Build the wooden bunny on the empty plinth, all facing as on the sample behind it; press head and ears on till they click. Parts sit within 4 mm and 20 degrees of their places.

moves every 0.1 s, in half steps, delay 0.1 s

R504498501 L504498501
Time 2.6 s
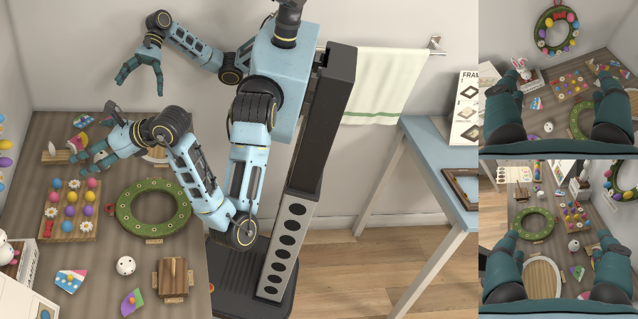C543 R450706540484558420401490512112t519434631i519566631m481566631r481434631e522715593 L443677435422557525529499596112t519566631i519434631m481434631r481566631e526709411

B500500502
B500500508
R502500501 B500499516
R502500501 B500499525
B500499533
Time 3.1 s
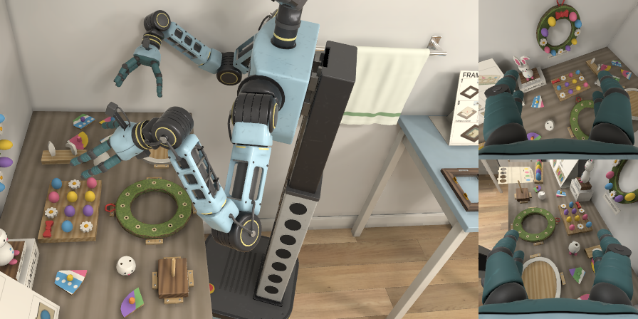C543 R449706537486558420401490510112t519434631i519566631m481566631r481434631e521715592 L445677433421557523527499596112t519566631i519434631m481434631r481566631e529709410

B499498540
B499497547
B499498554
L503498503 B500498560
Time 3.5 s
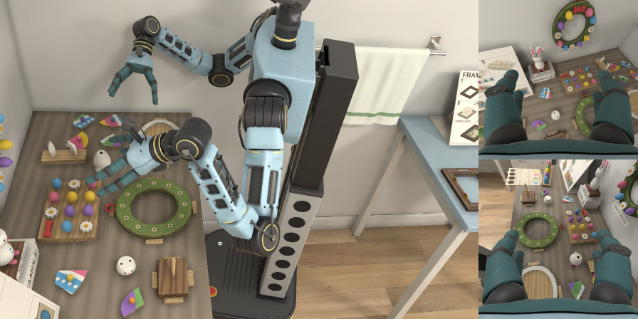C543 R447706524496558419401490498112t519434631i519566631m481566631r481434631e512715587 L455677420419557514516499599112t519566631i519434631m481434631r481566631e541709408

B500497565
B500496570
B499497574
B499497578
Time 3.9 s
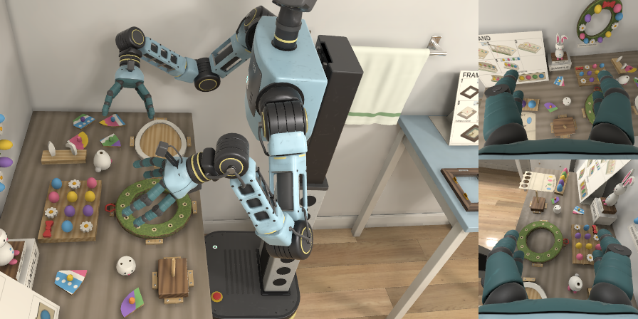C543 R447706503512558419403490479112t519434631i519566631m481566631r481434631e498715577 L475677402418557498496499600112t519566631i519434631m481434631r481566631e562709407

B499497580
B499496582
B499496583
B500496583
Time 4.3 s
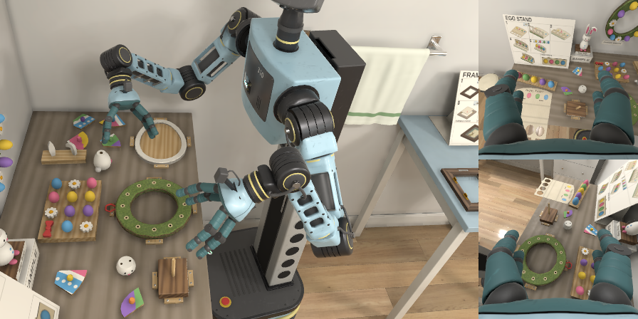C543 R454706477531558425411490456112t519434631i519566631m481566631r481434631e486715561 L505677386421557478473499596112t519566631i519434631m481434631r481566631e588709411

B500496582
B499496581
B499497579
B500497575
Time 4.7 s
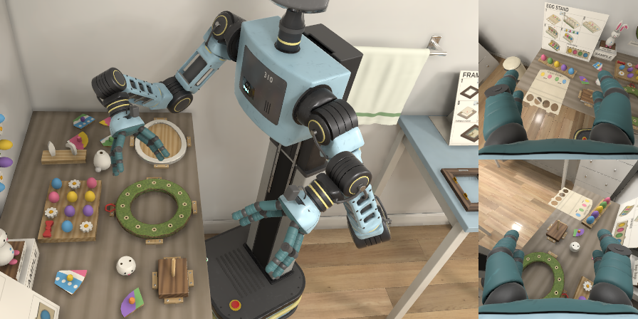C543 R466706453548558434424490435112t519434631i519566631m481566631r481434631e476715542 L538677377429557459450499586112t519566631i519434631m481434631r481566631e613709422

B500497571
B499497567
B499497562
B500497556
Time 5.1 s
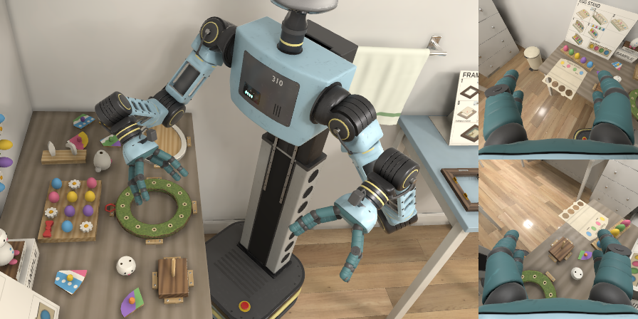C543 R482706435561558447440490420112t519434631i519566631m481566631r481434631e472715524 L569677376439557445432499573112t519566631i519434631m481434631r481566631e632709436

B500498549
B499499542
B499499535
B500499527
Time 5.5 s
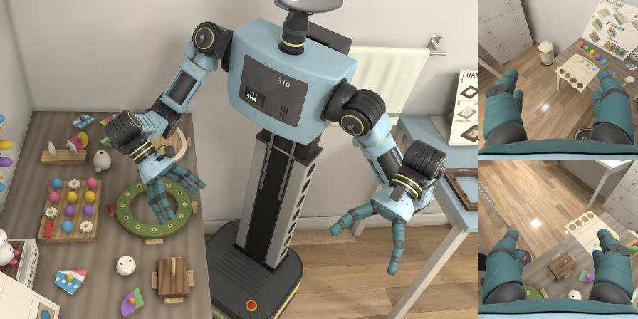C543 R495706424569558457453490412112t519434631i519566631m481566631r481434631e472715511 L590677380449557436422499562112t519566631i519434631m481434631r481566631e643709449

B500499519
B500499511
hold
hold
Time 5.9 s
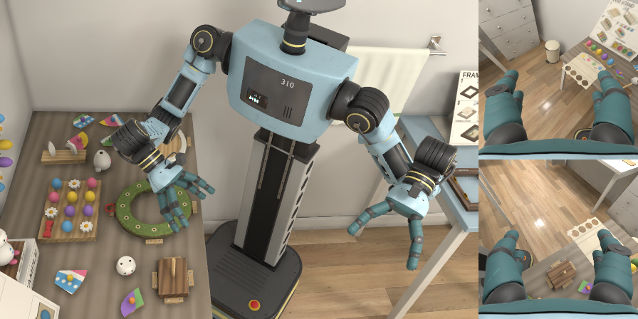C543 R501706421571558461459490409112t519434631i519566631m481566631r481434631e472715506 L598677382453557433418499557112t519566631i519434631m481434631r481566631e647709454

hold
hold
R486506518501502503500t500503500i500497500m500497500r500503500
R471514536503504503500t500512500i500488500m500488500r500512500
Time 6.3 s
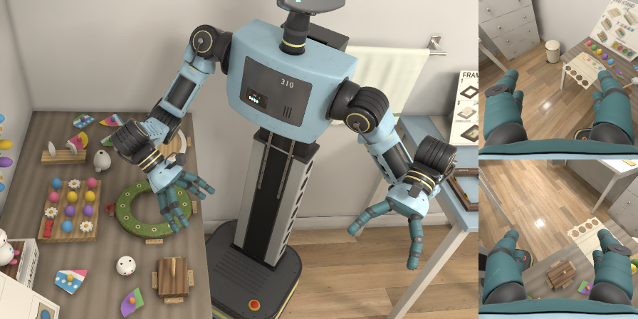C543 R501706421571558461459490409112t519434631i519566631m481566631r481434631e472715506 L598677382453557433418499557112t519566631i519434631m481434631r481566631e647709454

R451526560506506507500
R435536580508508507500t500511500i500489500m500489500r500511500
R423544593510508508500t500504500i500497500m500497500r500503500e456506597
R418548601511510511500t500511501i500484501m500484501r500516501e454500609
